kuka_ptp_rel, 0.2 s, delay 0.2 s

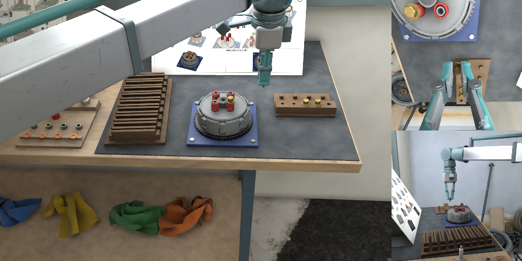R joints 43 91 210 210 0 -91 -134, 698 -596 114, 0 0 -100, 100 3 0, 11. Torso joints 640. Base. Camera -12 -528 581, 74 10 -66, 9 -99 -5

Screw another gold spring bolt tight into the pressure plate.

PTP_REL {A1 -1.19, A2 0.21, A3 -10.0, A4 -10.0, A5 0.03, A6 -0.51, A7 -7.11}
GRIP(0.0)
